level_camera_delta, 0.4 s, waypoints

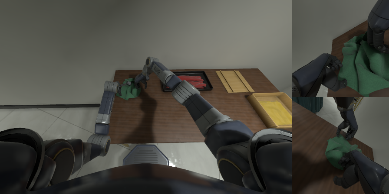R -33 624 491, 19 98 -11, -97 20 12, 42, tips 15 18 124, 21 75 125, 4 75 125, -13 76 122, -28 78 110. L -210 642 462, 3 100 2, 31 1 -95, 42, tips 15 -18 124, 21 -75 126, 4 -76 125, -12 -77 122, -27 -79 110. Base. Head 0 57. Camera 673, 0 84 54, 100 0 0

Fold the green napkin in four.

R498522501500500500499t500500500i500501500m500500500r500500500l500500500 L500516500500500500499t500500500i500500500m500500500r500500500l500500500 B500500500
